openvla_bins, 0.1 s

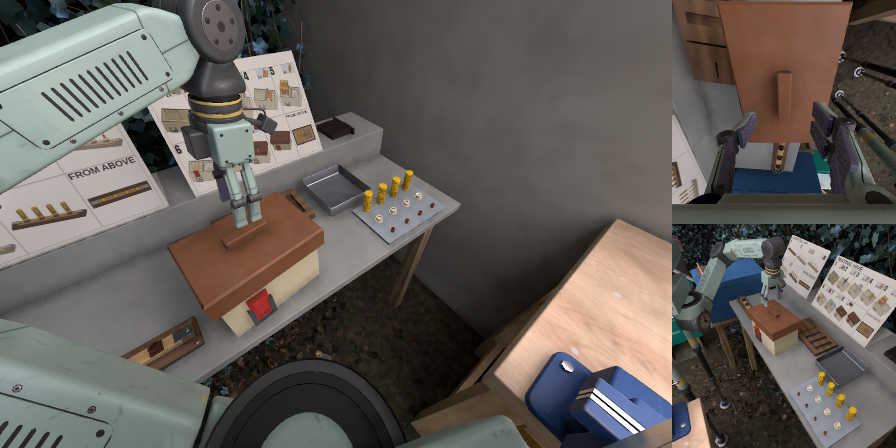R -176 -36 424, -11 75 65, 68 53 -50, 70. Base. Camera 548, 0 -69 -73

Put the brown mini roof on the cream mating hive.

128 125 125 128 128 128 148 128 128 128
